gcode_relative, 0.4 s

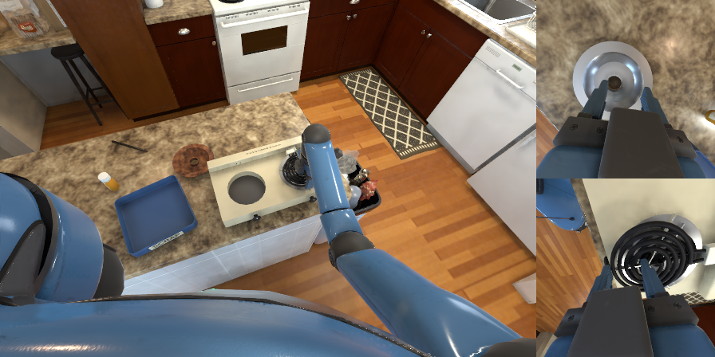R 567 -20 127, 0 -1 -100, 85 53 0, 52. L 190 821 83, 8 39 -92, 98 -19 1, 60. Base. Camera 97 15 866, 51 11 -85, 21 -98 0

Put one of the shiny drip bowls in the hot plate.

T1 G91 G1 X0.0 Y0.0 Z0.0 A0.0 B0.0 C0.0 S42.1
T2 G91 G1 X-17.4 Y13.8 Z-3.8 A0.3 B0.0 C1.9 S59.6
